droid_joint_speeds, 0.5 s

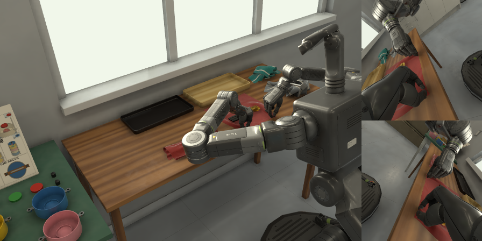R joints 77 48 -64 122 88 -68 -14, 409 -78 14, 0 0 -100, 12 99 0, 0, tips 15 39 123, 16 55 124, 7 44 64, -10 42 57, -22 41 52. L joints 83 52 -72 121 93 -63 -19, 415 97 13, 0 -1 -100, -11 99 -1, 0, tips 16 -39 122, 16 -55 123, 6 -44 65, -10 -42 57, -22 -41 53. Torso joints 146. Base. Camera -529 1038 937, 71 -44 -55, -56 -82 -6

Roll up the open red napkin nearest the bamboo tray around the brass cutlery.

[0.00, -0.01, 0.00, 0.00, -0.01, 0.00, 0.01, 1.00, 0.002, 0.003, -0.001, 0.001, -0.002, -0.001, 0.000, 0.000, 0.000, 0.000, 0.000, 0.000, 0.000, 0.000, 0.000, 0.00, -0.01, 0.00, 0.00, 0.00, 0.00, 0.01, 1.00, 0.000, -0.006, -0.001, 0.000, 0.006, 0.001, 0.000, 0.000, 0.000, 0.000, 0.000, 0.000, 0.000, 0.000, 0.000, 0.000, 0.000, 0.000, 0.000]
